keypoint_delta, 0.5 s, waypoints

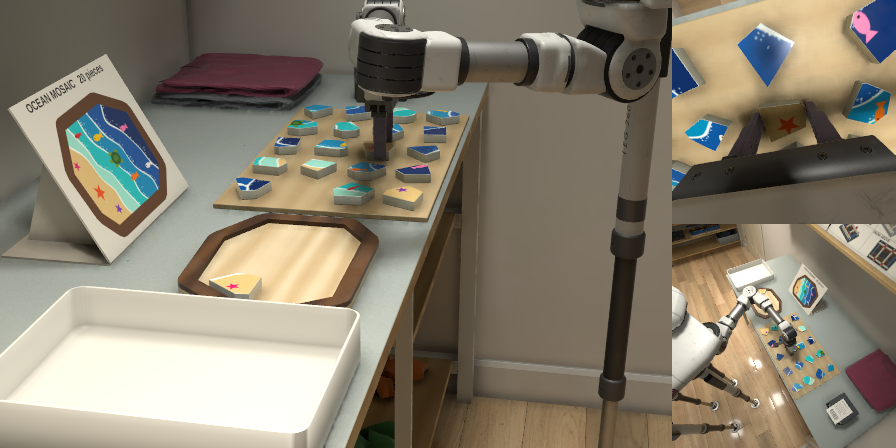R 73 595 1865, 0 100 0, -20 0 -98, 60. Base. Camera 626, -1 37 93, 100 2 0

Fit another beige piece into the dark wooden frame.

R500481500499500492502500509 B500500500
